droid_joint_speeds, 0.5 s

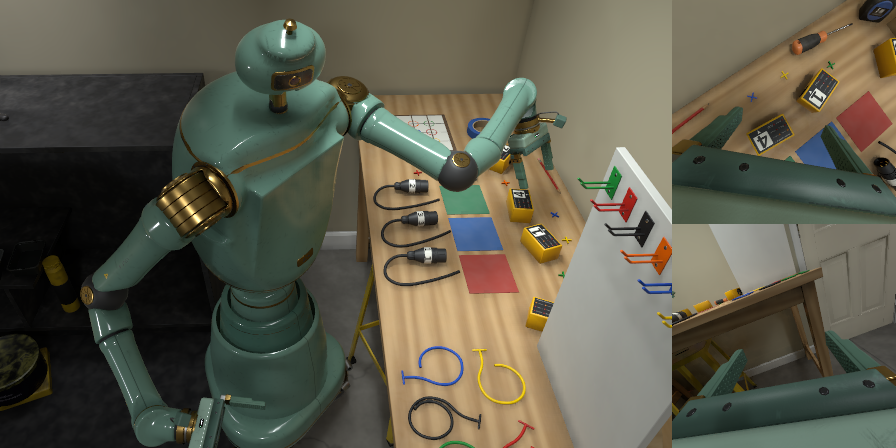R joints -31 25 18 91 -52 65 -137, 319 -356 735, 84 54 -7, 53 -84 -11, 110. L joints 86 -3 76 99 7 -141 141, 508 528 951, 46 -9 -88, -17 -98 1, 110. Torso joints 263. Base. Camera 791 -720 1817, -44 60 -66, 80 60 1

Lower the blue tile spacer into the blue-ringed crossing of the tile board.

[0.00, 0.00, 0.00, 0.00, 0.00, 0.00, 0.00, 0.00, -0.05, 0.13, -0.01, -0.23, 0.01, 0.13, 0.01, 0.36, 0.001, 0.000, 0.000, 0.000]
